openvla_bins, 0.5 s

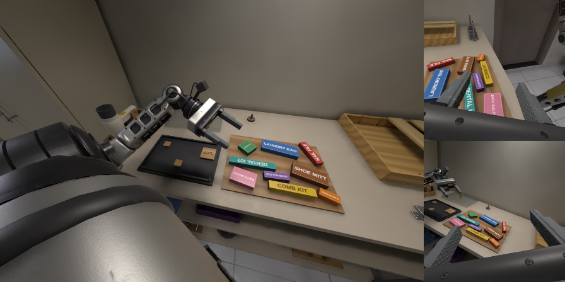R 376 168 33, -19 -63 75, 88 -45 -15, 110. L 58 -19 414, 83 55 -10, -53 70 -48, 73. Base. Head 42 44. Camera 473, 0 -72 -69

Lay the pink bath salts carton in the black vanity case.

128 128 128 128 128 128 255 155 191 164 128 65 152 169 128 128 128 128 128
